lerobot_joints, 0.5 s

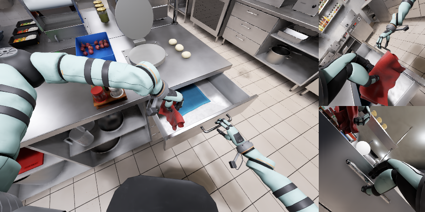R joints -6 46 -19 107 5 18 21, 436 -242 777, 67 41 -62, 53 32 78, 31, tips 13 18 105, 17 61 105, 3 62 106. L joints 90 49 -80 118 84 -56 43, 425 -15 917, 0 1 -100, -39 92 1, 2, tips 14 -31 103, 18 -46 105, 3 -46 104. Torso joints 212. Base. Head 6 46. Camera 156 7 1323, 57 7 -82, 10 -100 -2
{"right_j1.pos": -6.3, "right_j2.pos": 45.8, "right_j3.pos": -19.1, "right_j4.pos": 106.8, "right_j5.pos": 4.9, "right_j6.pos": 18.2, "right_j7.pos": 21.2, "right_grip.pos": 38, "right_thumb_x.pos": 13.0, "right_thumb_y.pos": 18.1, "right_thumb_z.pos": 104.8, "right_index_x.pos": 17.2, "right_index_y.pos": 60.8, "right_index_z.pos": 104.9, "right_middle_x.pos": 3.4, "right_middle_y.pos": 62.1, "right_middle_z.pos": 105.7, "left_j1.pos": 90.3, "left_j2.pos": 48.8, "left_j3.pos": -79.9, "left_j4.pos": 117.7, "left_j5.pos": 84.4, "left_j6.pos": -55.7, "left_j7.pos": 43.1, "left_grip.pos": 3, "left_thumb_x.pos": 13.5, "left_thumb_y.pos": -31.0, "left_thumb_z.pos": 103.4, "left_index_x.pos": 18.5, "left_index_y.pos": -46.2, "left_index_z.pos": 104.5, "left_middle_x.pos": 3.2, "left_middle_y.pos": -46.0, "left_middle_z.pos": 104.3, "t1.pos": 212.0, "forward.pos": 0.0, "left.pos": 0.0, "turn_left.pos": 0.0, "pan.pos": 5.6, "tilt.pos": 45.8}

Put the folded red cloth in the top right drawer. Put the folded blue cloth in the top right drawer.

{"right_j1.pos": -12.6, "right_j2.pos": 56.0, "right_j3.pos": -13.9, "right_j4.pos": 118.2, "right_j5.pos": 9.8, "right_j6.pos": 12.5, "right_j7.pos": 26.8, "right_grip.pos": 37, "right_thumb_x.pos": 12.6, "right_thumb_y.pos": 17.8, "right_thumb_z.pos": 104.4, "right_index_x.pos": 17.2, "right_index_y.pos": 60.8, "right_index_z.pos": 104.9, "right_middle_x.pos": 3.3, "right_middle_y.pos": 60.8, "right_middle_z.pos": 105.5, "left_j1.pos": 91.3, "left_j2.pos": 43.7, "left_j3.pos": -83.1, "left_j4.pos": 109.2, "left_j5.pos": 89.2, "left_j6.pos": -58.7, "left_j7.pos": 40.2, "left_grip.pos": 0, "left_thumb_x.pos": 14.4, "left_thumb_y.pos": -44.4, "left_thumb_z.pos": 98.3, "left_index_x.pos": 17.4, "left_index_y.pos": -37.7, "left_index_z.pos": 101.2, "left_middle_x.pos": 3.6, "left_middle_y.pos": -41.5, "left_middle_z.pos": 102.3, "t1.pos": 212.0, "forward.pos": 0.0, "left.pos": 0.0, "turn_left.pos": 0.0, "pan.pos": 5.7, "tilt.pos": 45.8}
